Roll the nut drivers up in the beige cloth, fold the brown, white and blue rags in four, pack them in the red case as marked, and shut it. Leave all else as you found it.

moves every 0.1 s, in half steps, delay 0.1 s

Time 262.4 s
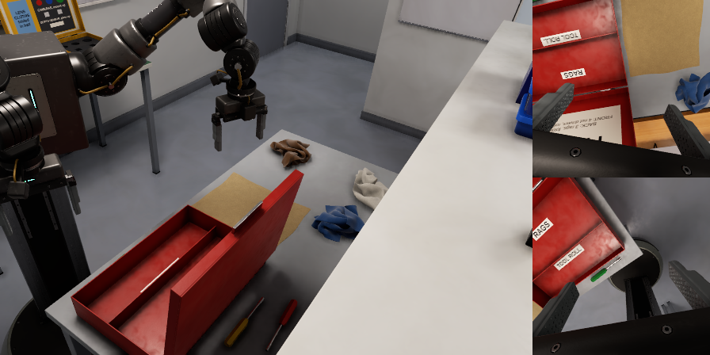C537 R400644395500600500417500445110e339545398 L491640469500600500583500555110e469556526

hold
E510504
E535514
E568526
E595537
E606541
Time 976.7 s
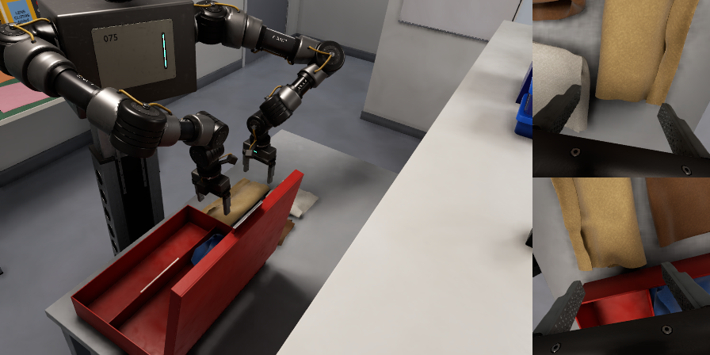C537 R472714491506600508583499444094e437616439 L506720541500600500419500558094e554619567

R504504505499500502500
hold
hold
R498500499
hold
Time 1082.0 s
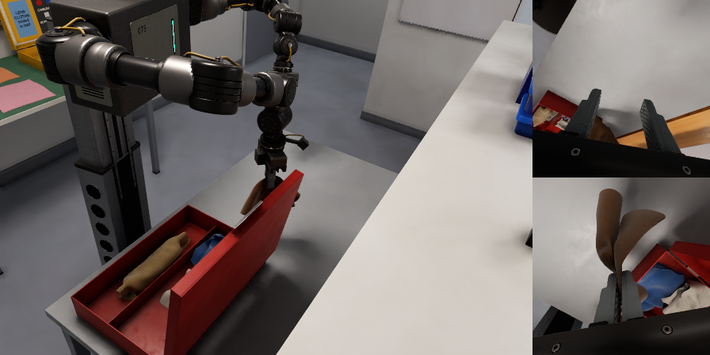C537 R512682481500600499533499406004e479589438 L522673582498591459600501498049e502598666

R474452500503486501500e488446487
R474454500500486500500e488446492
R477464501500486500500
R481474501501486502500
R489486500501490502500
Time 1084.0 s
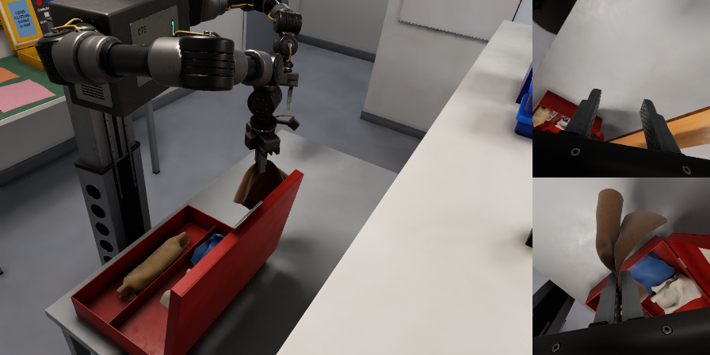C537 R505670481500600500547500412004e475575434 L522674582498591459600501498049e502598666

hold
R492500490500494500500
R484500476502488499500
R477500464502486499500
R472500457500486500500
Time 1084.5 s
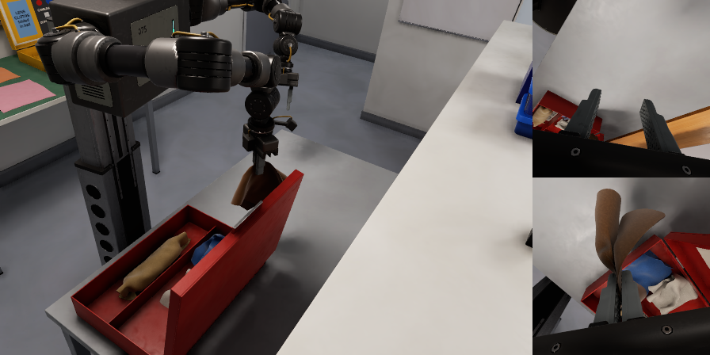C537 R503670478500600500552500415004e474575432 L522674582498591459600501498049e502598666

R466502451501484502500
R464502448501484502500
R463502446500486500500e465492451
R462502442498486501500
R460502443498484501500
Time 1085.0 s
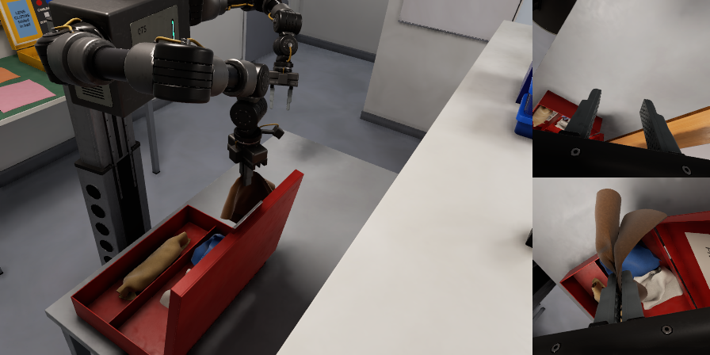C537 R495670465500600500562500422004e467574420 L522673582498591459600501498049e502598666

R460502443500484500500
R463502444500486500500
R463502446500486500500
R467504449500484500500
R469504450500484500500e457496463
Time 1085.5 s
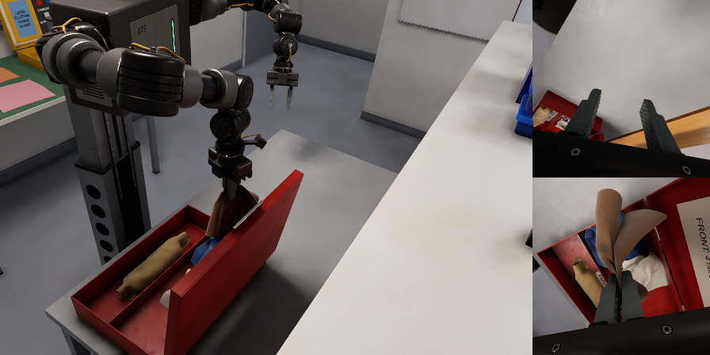C537 R486671452500600500571500430004e456574407 L522674582498591459600501498049e502598666

R469504450498484501500
R469504450497484499500
R471506449499484498500
R473506448499484498500
R473508448499484498500
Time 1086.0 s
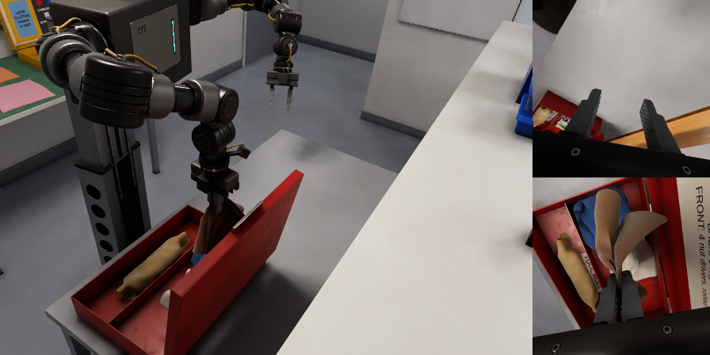C537 R477672438501600500581499442004e444574397 L522674582498591459600501498049e502598666

R473508448497484499500
R475510448497484499500
R476510449499482498500
R476510449499482498500e449506475
R476512449499484498500e453506480
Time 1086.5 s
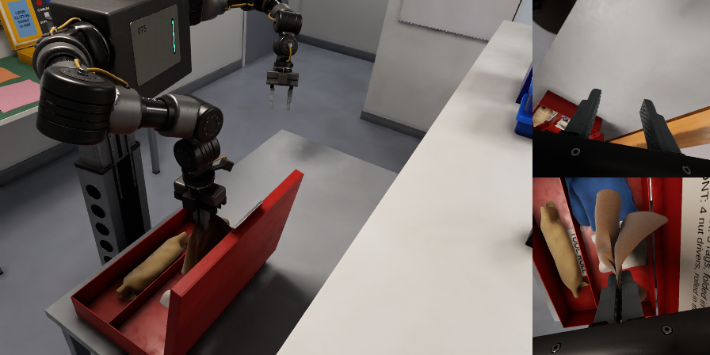C537 R471675425502600499589498455004e431577389 L522674582498591459600501498049e502598666

R478520444496486495500e447518476
R480526444497486493500e440538474
R481534441496486491500e437542476
R483538440496488491500
R486534449496488491500
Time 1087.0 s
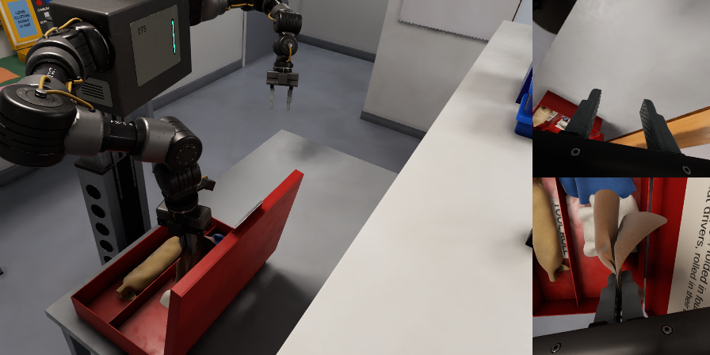C537 R466680412507600498594493465004e417583383 L522674582498591459600501498049e502598666

R491526462496488491500
R496516480497492493500
hold
hold
hold
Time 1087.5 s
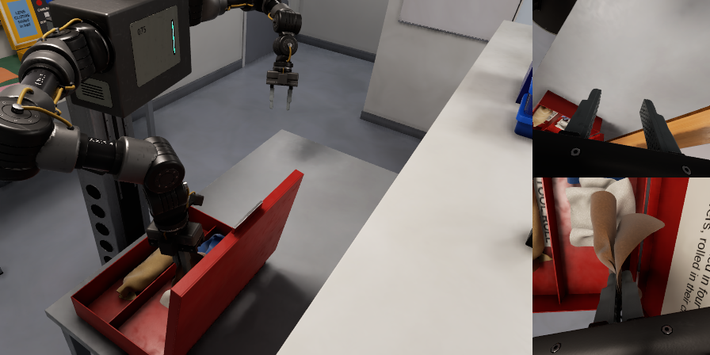C537 R464686404513599496595486473004e408588381 L522673582498591459600501498049e502598666

hold
hold
hold
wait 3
R510502504498500494500
R522506506497502488500
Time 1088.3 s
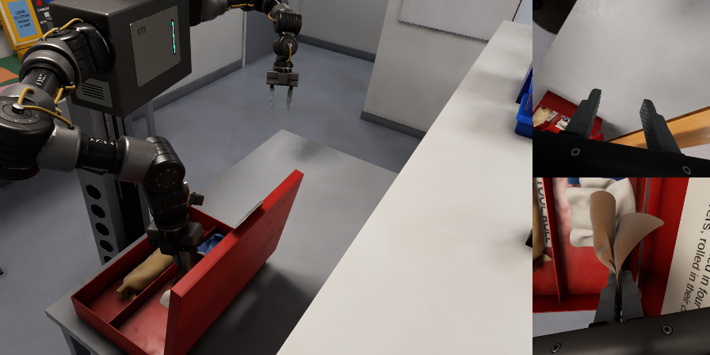C537 R464686404513599496595486473004e408588381 L522674582498591459600501498049e502598666

R530510510496502484500
R532512511495502483500
R530516510495502483500
R521518504496504484500
R510522503496502484500
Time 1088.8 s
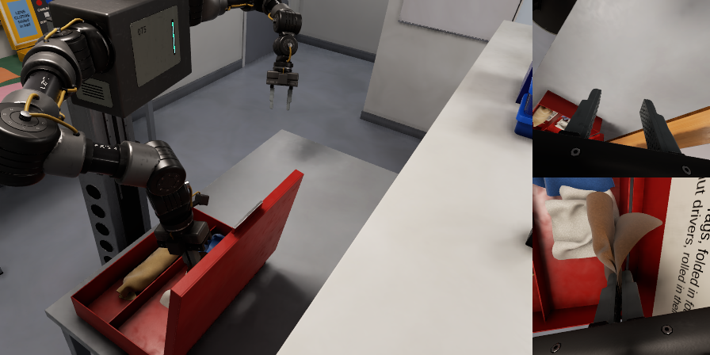C537 R471689406525596492592474472004e409591381 L522674582498591459600501498049e502598666

R500526500497498486500
R492528501497496486500
R490528502496498489500
R484522504496494491500
R479518502499490492500
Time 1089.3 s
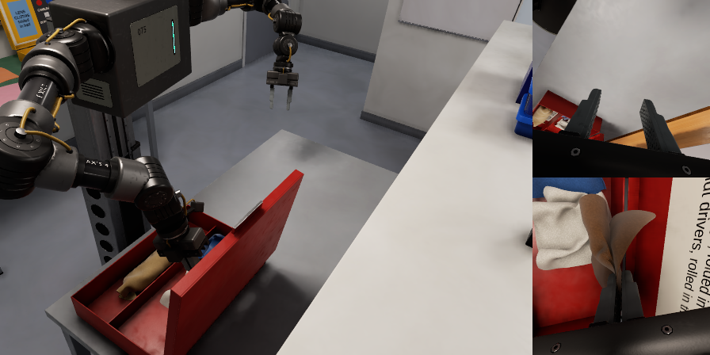C537 R471695407536593489589463473004e405597380 L522673582498591459600501498049e502598666

R474514500499488492500
R470512499499488492500
R467510498499488492500
R467510498500488494500
R469512497499490496500
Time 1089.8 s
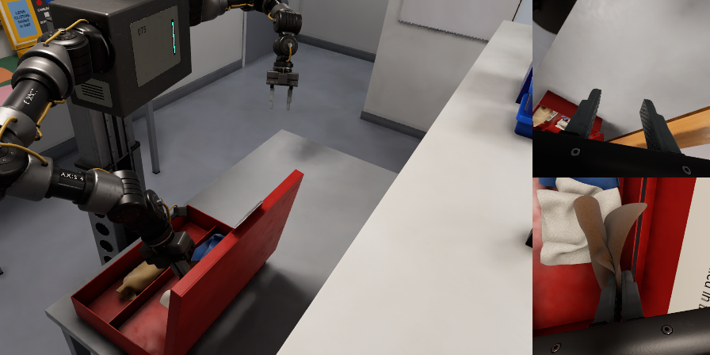C537 R465699407543590492588456482004e393601380 L522673582498591459600501498049e502598666

R468514496499490498500
R469514493499490498500
R468514491500490500500
R475512491500490500500
R480508493500490500500
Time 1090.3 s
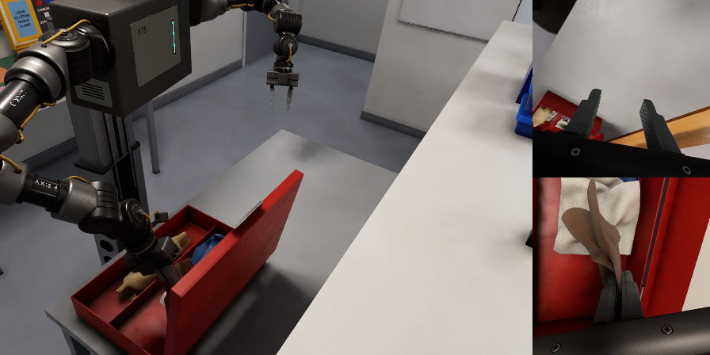C537 R457703405545589495589455490004e382602380 L522674582498591459600501498049e502598666

R490504497
hold
hold
hold
hold
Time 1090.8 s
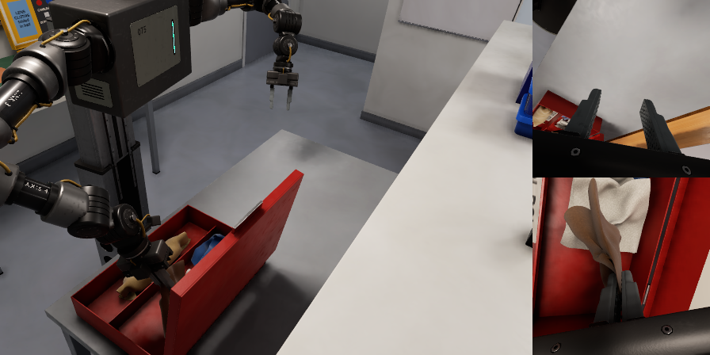C537 R454704404545589497589455494004e380602380 L522674582498591459600501498049e502598666

hold
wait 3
R506494500500504500500
R515486500500508500500
R524480501501510502500
R528476500501510502500
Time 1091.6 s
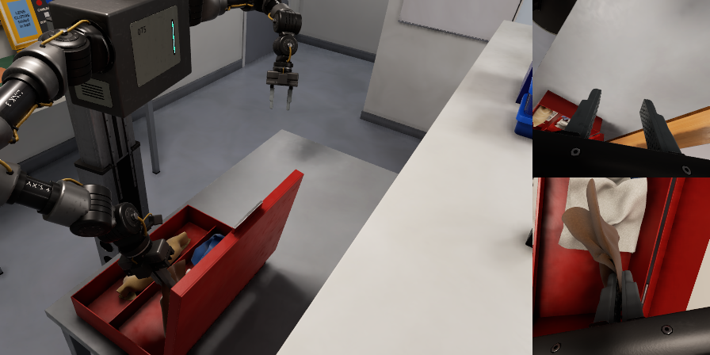C537 R455703404545589496589455492004e381602380 L522673582498591459600501498049e502598666

R532474500501510502500
R532476500498510501500
R532478500498510501500
R533480497500510500500
R533482496501508502500
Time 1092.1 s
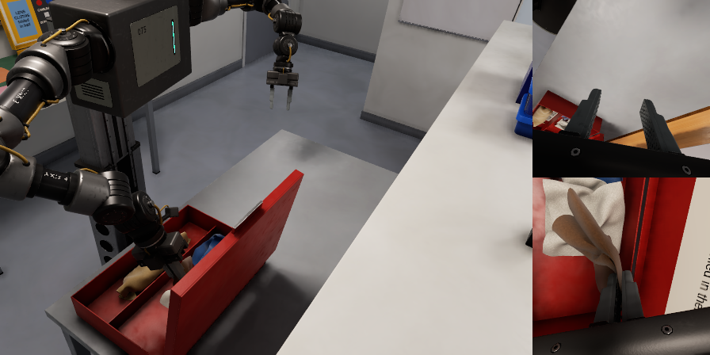C537 R462697404544590492588456485004e388600380 L522674582498591459600501498049e502598666

R531484496500506500500
R533486497500506500500
R531488496500508500500
R526490496500506500500
R520494496500506500500
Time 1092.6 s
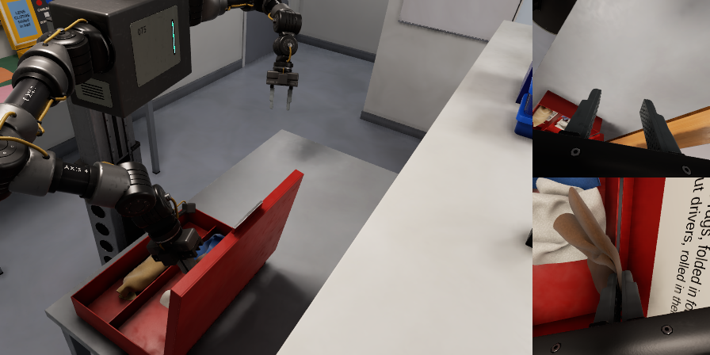C537 R471693403542590489587456478004e397599380 L522674582498591460600501498049e502598666

R514504497499504498500
R510514498
R504522499
R502526499499500496500
R496524500499496496500
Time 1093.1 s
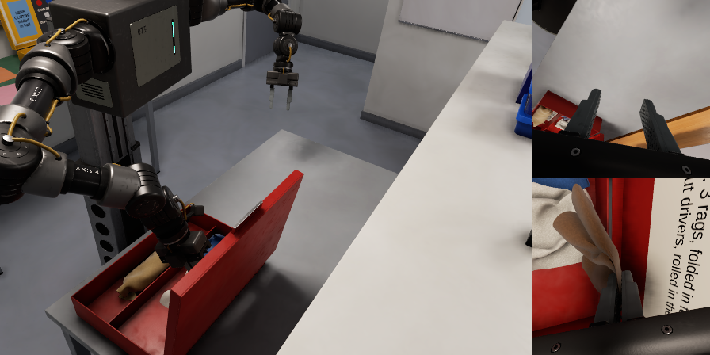C537 R475694403543590488586456475004e401600380 L522674582498591459600501498049e502598666

R487518501500490496500
R477512501500488496500
R470510499499488496500
R465510499499488496500
R465512499500488496500
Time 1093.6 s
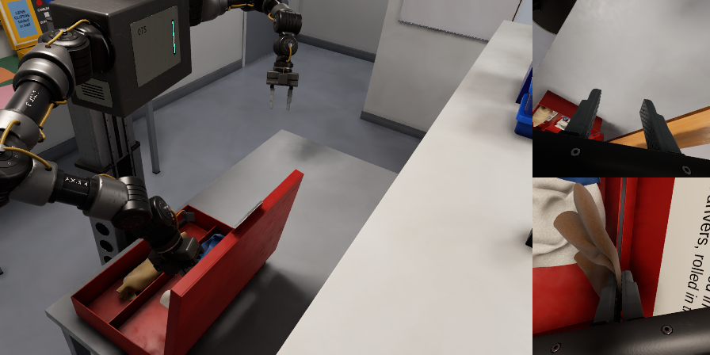C537 R471699403546588490586453482004e395603380 L522674582498591459600501498049e502598666

R465514499501490497500
R465516494500490500500
R465516493501488502500
R467516492501488502500
R471514492501488502500
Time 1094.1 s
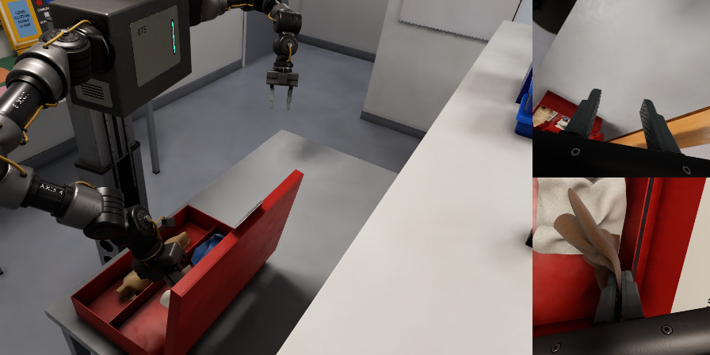C537 R462703402548588495587452490004e385603380 L522674582498591459600501498049e502598666

R476510494500488500500
hold
hold
R500500500
hold
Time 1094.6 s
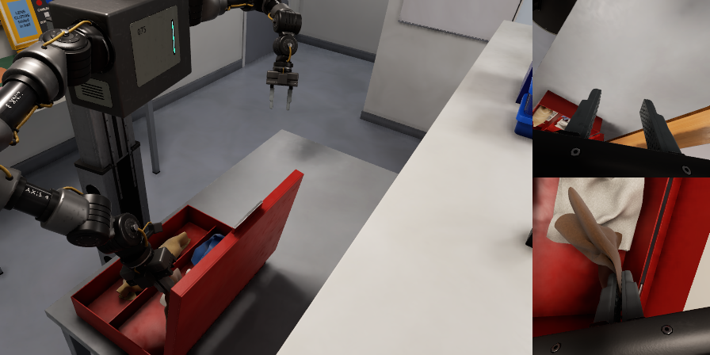C537 R457705401547588499588453497004e380603380 L522673582498591459600501498049e502598666

hold
hold
hold
hold
hold
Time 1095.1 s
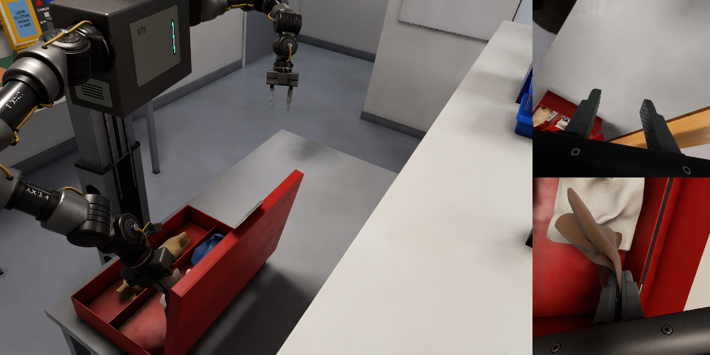C537 R457705401547588499588453497004e380603380 L522674582498591459600501498049e502598666

R498500501
R491504499499496503500
R481508497500490504500
R474512493500488504500
R469514493500488504500
R469516493499488503500
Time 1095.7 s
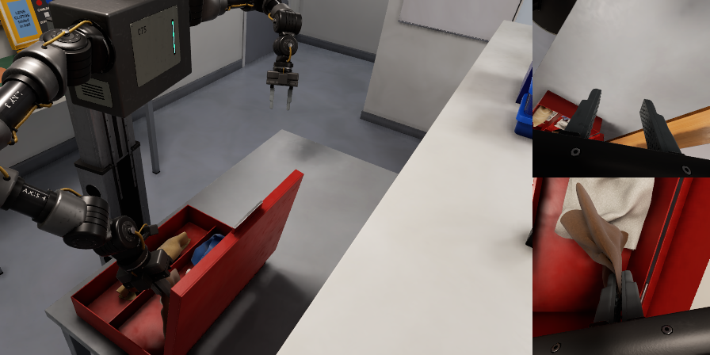C537 R454707400545589501589455501004e378603381 L522674582498591459600501498049e502598666

R472518494499488503500
R473520491499490507500
R473524491499492509500
R474526493499492509500
R476526494497492510500
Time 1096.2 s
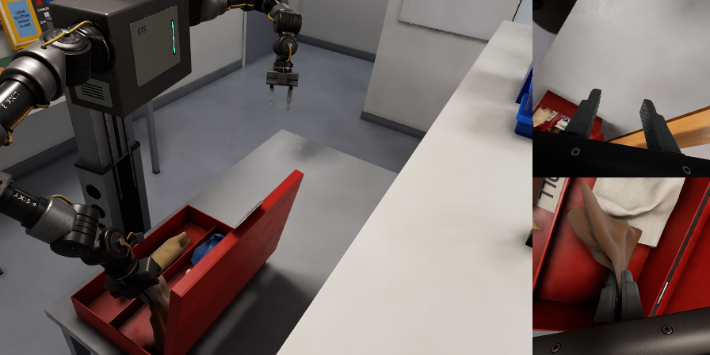C537 R447712398541591504591459510004e376604381 L522673582498591459600501498049e502598666

R481522495497492510500
R485518495497492510500
R490512497499494507500
R497504499
hold
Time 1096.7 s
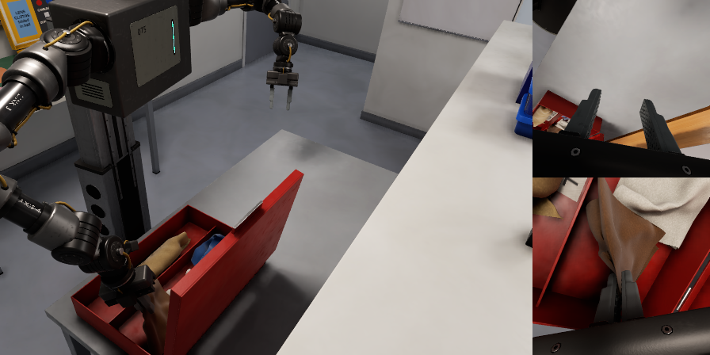C537 R443717397533594505593466517004e379605381 L522674582498591459600501498049e502598666

hold
hold
R493512499500498506500
R488524496500496515500
R484532493497494519500
R486536493497496519500
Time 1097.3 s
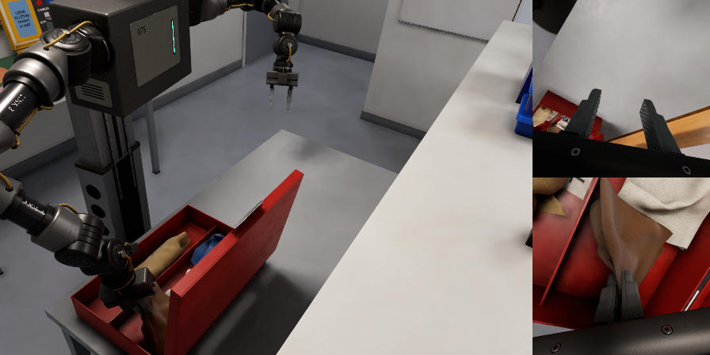C537 R441719396529596506594471518004e381606381 L522673582498591459600501498049e502598666

R485538495496496521500
R488536496496496521500
R490532497495498519500
R493526499496498517500
R496516500496498512500
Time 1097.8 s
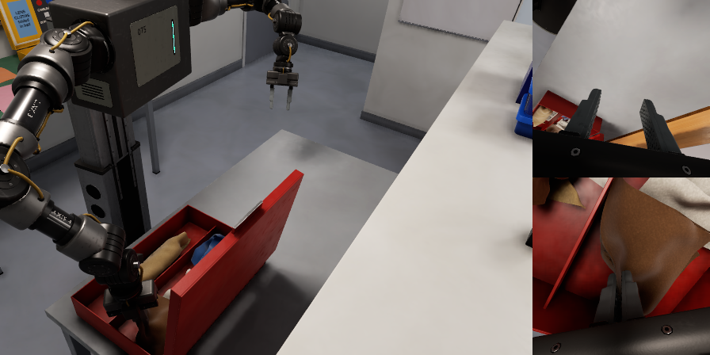C537 R438728395512599503597488522004e393610381 L522674582498591460600501498049e502598666

hold
hold
hold
R500500500500500500510
R500500500500500500504
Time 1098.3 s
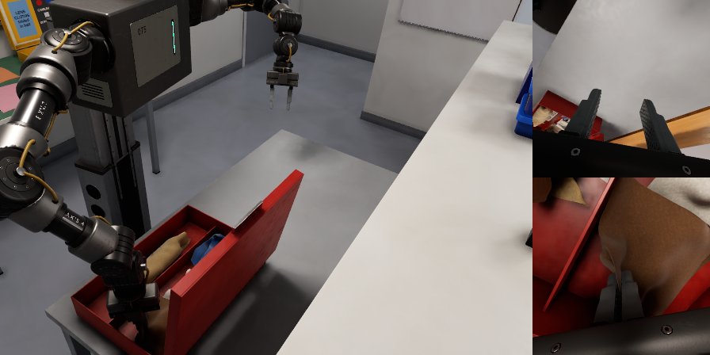C537 R437730395507600502597493523004e397612381 L522674582498591459600501498049e502598666

R500500500500500500507
hold
hold
hold
R500500500500500500506
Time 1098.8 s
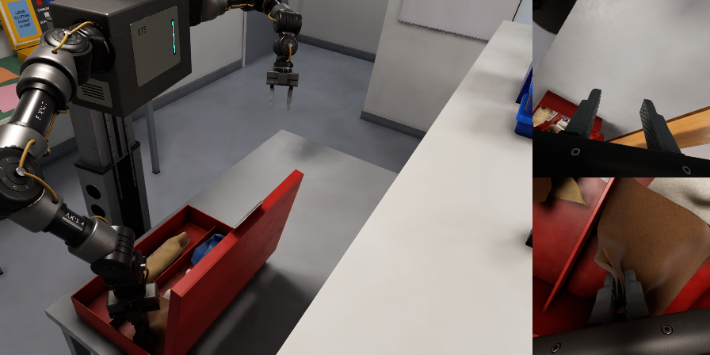C537 R437730395507600502597493523011e396612381 L522674582498591459600501498049e502598666

hold
hold
R496496500502500499500
R488492498501500497500
R481484495500500496500
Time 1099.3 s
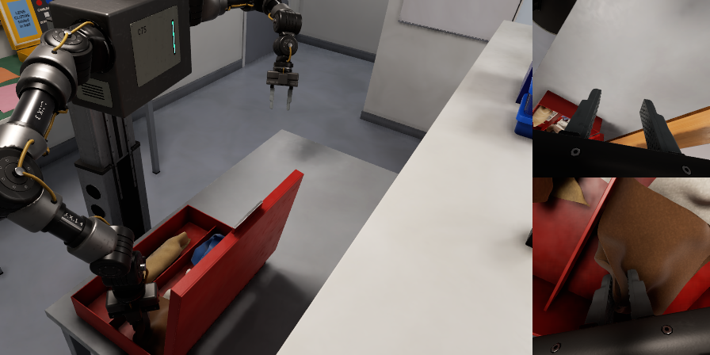C537 R437730395507600502597493523017e396611381 L522674582498591459600501498049e502598666

R475480493
R476476494501500497500
R480476497501500497500
R485474500501500497500
R491474499501502497503
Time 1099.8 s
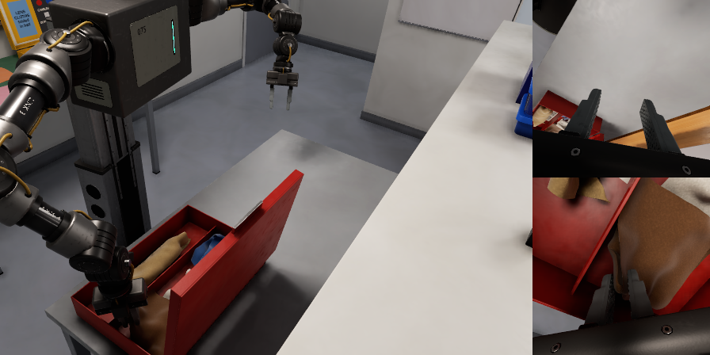C537 R432725394510600502597490523017e387608380 L522673582498591459600501498049e502598666

R496472500
R496470500501502497505
R494466502
R494462502501504497500
R498456505505508496500
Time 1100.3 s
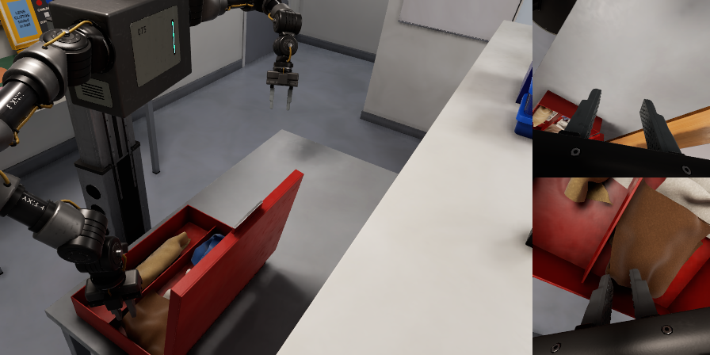C537 R430717394512599503597488521022e380604381 L522674582498591459600501498049e502598666

R498450505509514494500
R500444504510518492500
R498438505510520492500
R499432507510520492500
R500428504510520492500
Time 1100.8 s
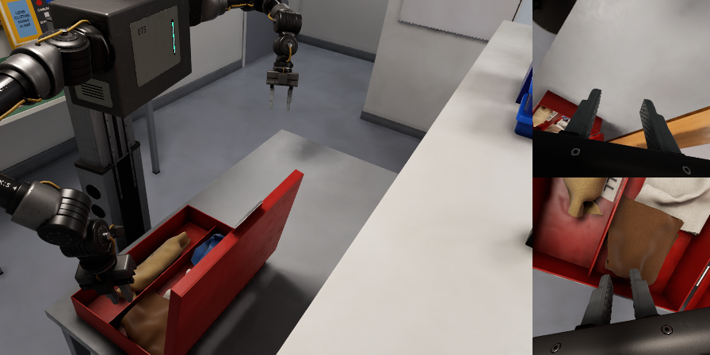C537 R430703395519598508598481506022e368599382 L522674582498591459600501498049e502598666

R500432504512518491500
R500434504512518491500
R500436504512520493500
R500436504515520494500
R500434504515520494500
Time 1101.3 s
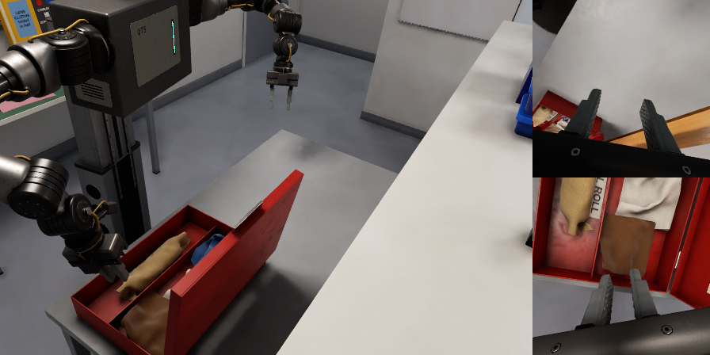C537 R429685396528595513596474487022e354596387 L522674582498591459600501498049e502598666

R500434504515520494500
R500438504517520493500e467504515
R501442504517518493500e470506516
R501454504517518493500e475506512
R501468502515518494500
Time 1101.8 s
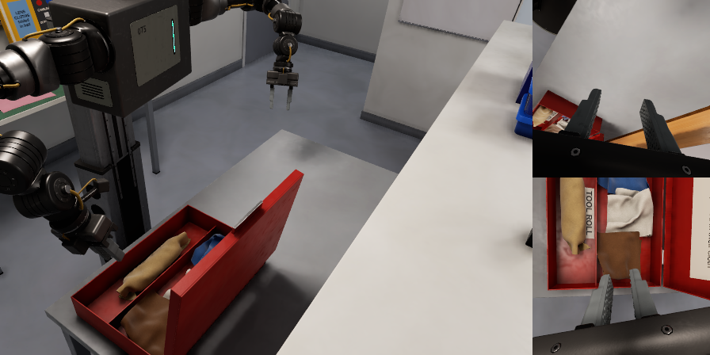C537 R429669397536591520590471467022e345595391 L522674582498591459600501498049e502598666

R503482501509512496500
hold
hold
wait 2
R498500501
hold
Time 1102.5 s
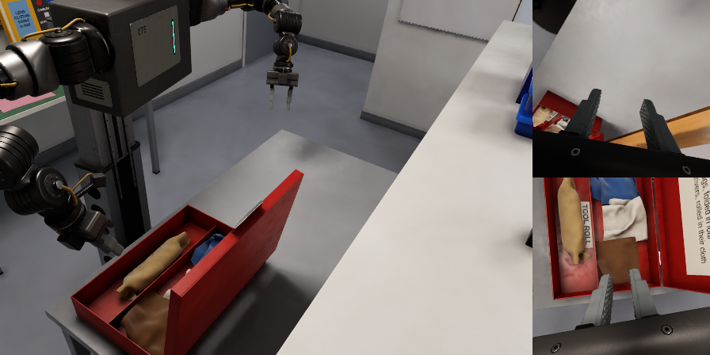C537 R430666398540589523587472459022e342596393 L522674582498591459600501498049e502598666

R497500499
hold
hold
hold
R507478501506506500500
R516454502513514499500
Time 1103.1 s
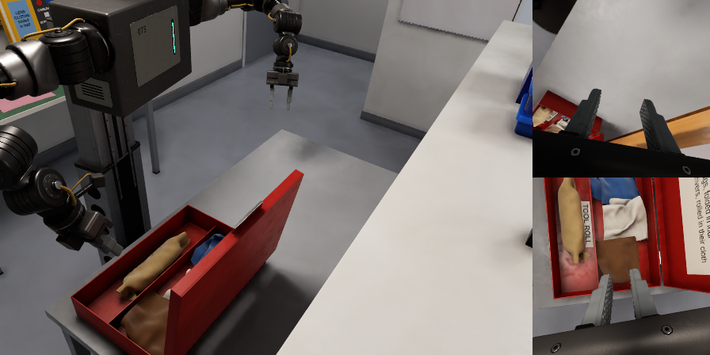C537 R429666397540589523587472459022e342596393 L522674582498591459600501498049e502598666

R524436501516516498500
R530430501516516498500
R537428500516516498500
R539434500516516498500
R541444501514510499500
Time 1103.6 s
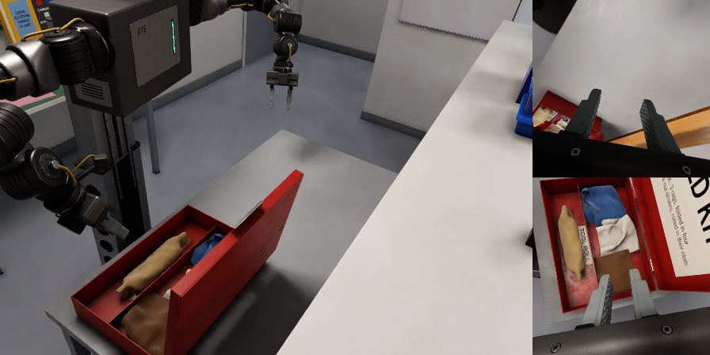C537 R436651398544585528580476445022e345595391 L522674582498591459600501498049e502598666

R544452502511502500500
R546458503507498501500
R551460503507498501500
R555462504507498501500
R560464504506498500500
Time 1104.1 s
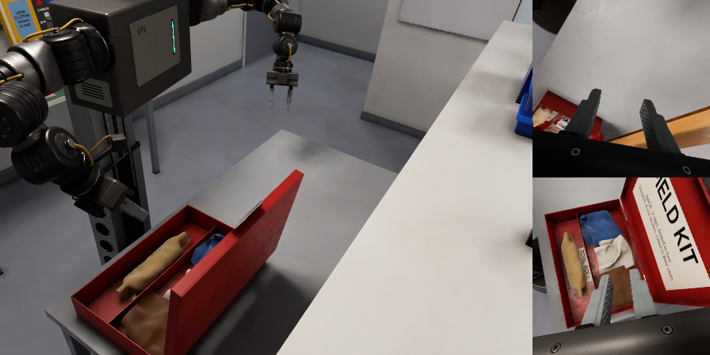C537 R447638398545582534578482440022e356592386 L522674582498591460600501498049e502598666

R561468506504498500500
R561474506504498500500
R562482505507498501500e564480487
R562488505507498501500e563478490
R566494504506498500500
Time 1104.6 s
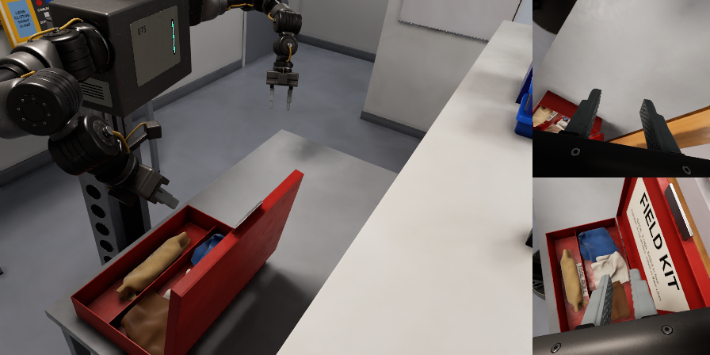C537 R461631399544581539579485441022e372588381 L522673582498591459600501498049e502598666

R567498506506496500500
R573502505506496500500
R578500506506496498500
R580502507506496498500
R578502506506496500500
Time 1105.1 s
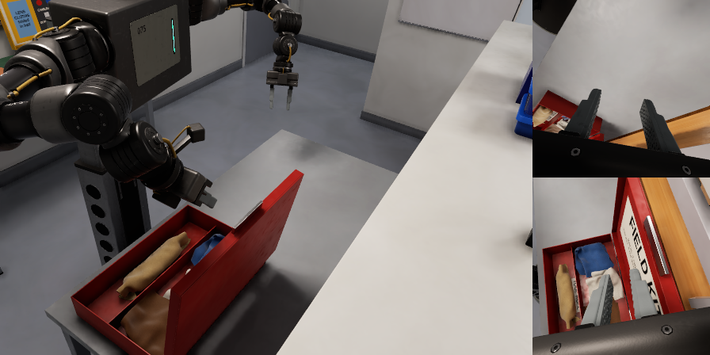C537 R480630400542578546582490443022e390585380 L522673582498591460600501498049e502598666

R571502506506496500500
R562502505506496500500
R551502503506496498500
R538502502506496498500
R520502501
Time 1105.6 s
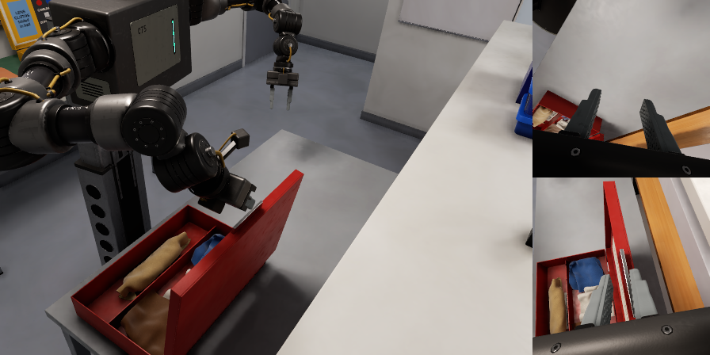C537 R498631402540575552584492446022e409584381 L522674582498591460600501498049e502598666

hold
hold
R498498501
hold
hold
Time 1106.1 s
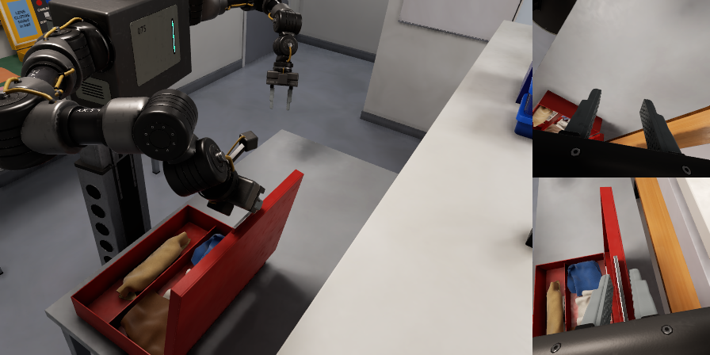C537 R500631402540574554584493447022e412584382 L522673582498591459600501498049e502598666

hold
R502500499
hold
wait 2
R495506498
R491514493
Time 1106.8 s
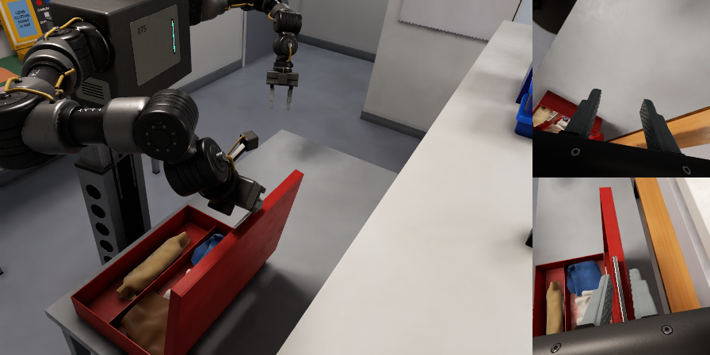C537 R501631402540574554584493447022e412584382 L522674582498591459600501498049e502598666

R487522488
R483526485
R483528485
R484526487
R487522490
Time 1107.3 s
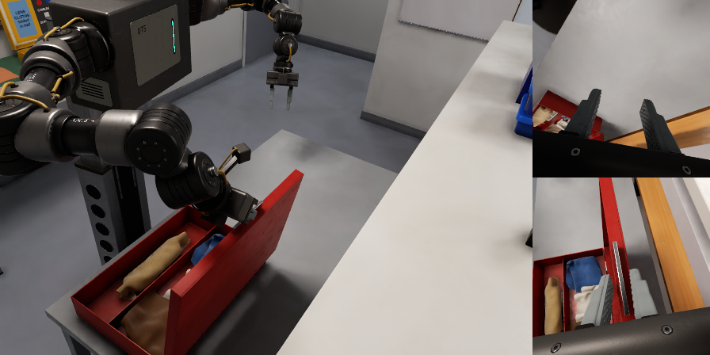C537 R497637399540574554584493447022e409586381 L522673582498591459600501498049e502598666

R490516491
hold
hold
R500500500
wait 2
R495500504500498500492
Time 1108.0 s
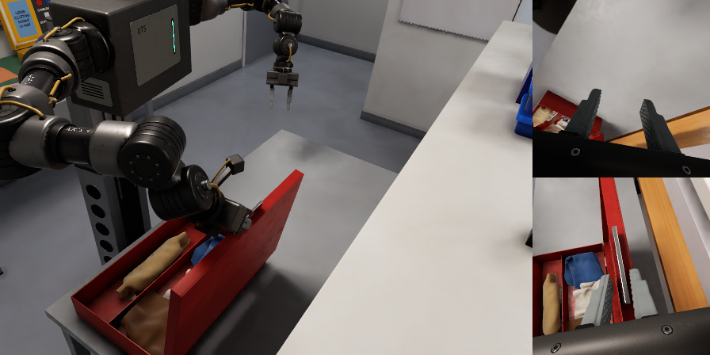C537 R495640397540574554584493447022e407588381 L522674582498591459600501498049e502598666

R490500506499498498500
R483498511499500496500
R477498513498500494500
R473496517500500494500e455504494
R467494520500500494500e448500495
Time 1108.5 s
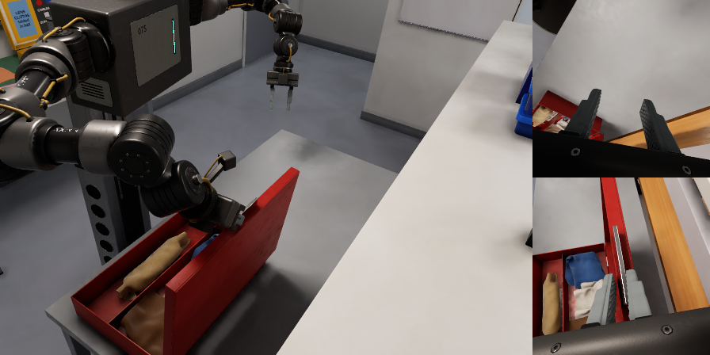C537 R492640400542574553584490447014e403589380 L522674582498591459600501498049e502598666

R462494524499498492500
R460496524496498491500
R457498526496500491500
R455500529498500490500
R454502529498498490500
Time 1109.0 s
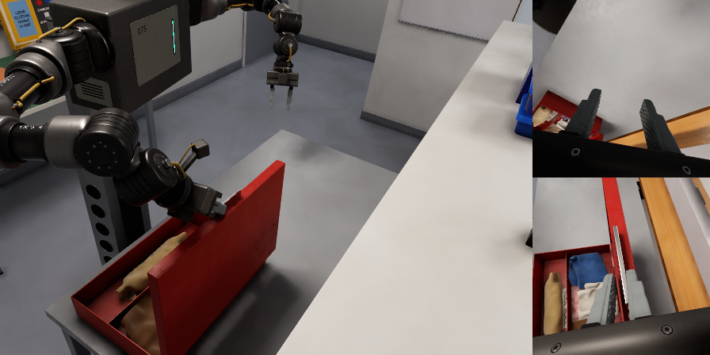C537 R482639406547572551583482448014e388590379 L522674582498591459600501498049e502598666

R454504529498498490500
R455506527498498490500
R453508527497500488500
R455508529497498488500
R455510529499498487500
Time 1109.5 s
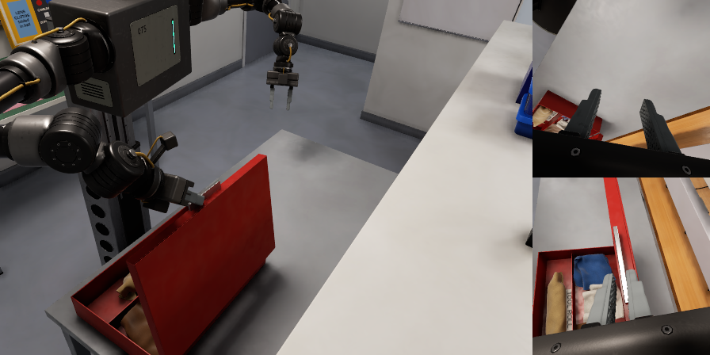C537 R471641413554568550582473449014e371592381 L522674582498591459600501498049e502598666

R457512526500498489500
R455516527499498487500
R457516526497498486500
R457518526496498484500
R458520525495498483500
